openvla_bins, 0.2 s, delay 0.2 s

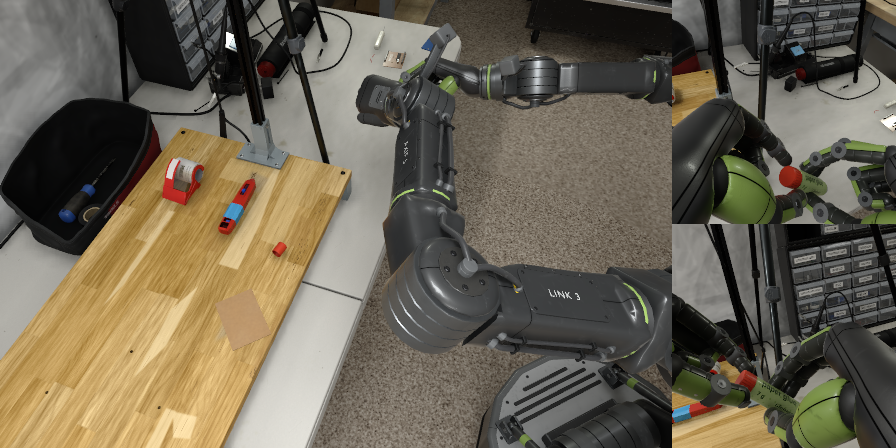R 123 -215 957, -76 57 32, -53 -82 21, 13, tips 15 33 123, 23 61 125, 6 61 125, -10 43 56, -22 42 50. L 104 -211 918, 37 -2 93, 86 38 -34, 12, tips 15 -28 124, 16 -66 125, 6 -43 74, -10 -41 64, -22 -41 58. Camera 1658, -4 -60 -80

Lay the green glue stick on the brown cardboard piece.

128 130 128 105 127 135 0 128 128 128 128 128 128 128 128 128 128 128 128 128 128 128 128 128 129 137 141 120 71 128 128 128 128 128 128 128 128 128 128 129 129 128 128 128
